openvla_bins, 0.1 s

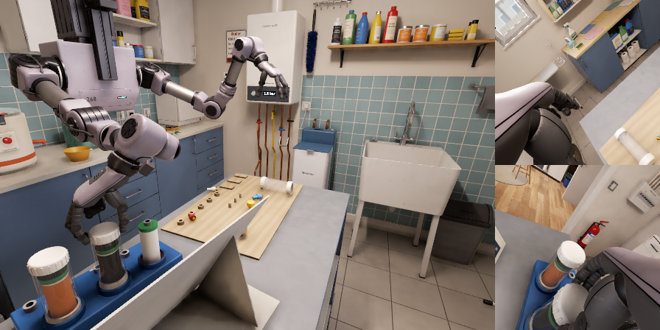R -307 141 533, -1 95 33, -86 16 -49, 52, tips 16 10 125, 23 77 126, 5 77 126, -12 42 56, -28 40 52. L 97 -296 1071, -1 94 33, -82 -20 54, 96, tips 15 12 123, 26 -105 124, 5 -106 125, -16 -106 122, -40 -102 103. Base. Camera 496, 1 -94 -33

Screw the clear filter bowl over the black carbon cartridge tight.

128 128 128 128 120 125 141 128 127 128 128 129 128 128 128 128 128 128 128 128 128 128 128 128 128 128 128 128 255 128 128 128 128 128 128 128 128 128 128 128 128 128 128 128 128 128 128
